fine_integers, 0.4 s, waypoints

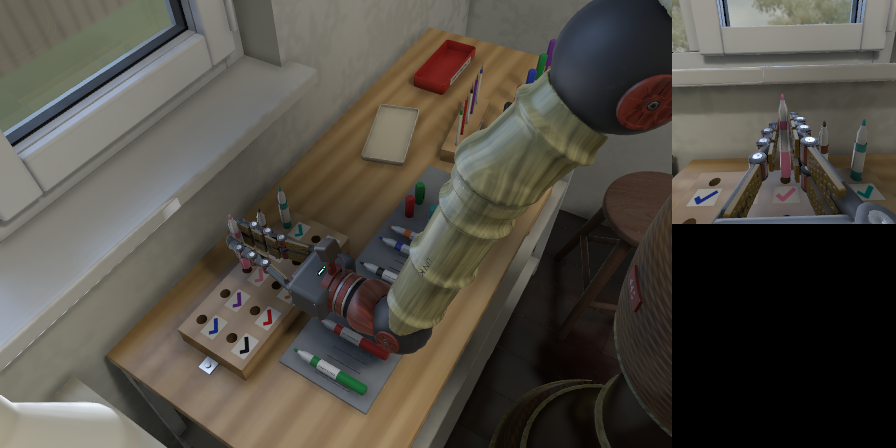R 756 8 123, 93 -36 -1, -36 -93 1, 14. Camera 463 476 755, 19 -63 -76, -97 -23 -6
75629,847,12339,20306,-3589,20039,1428

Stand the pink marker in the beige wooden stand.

75484,877,11695,20252,-3672,20155,41
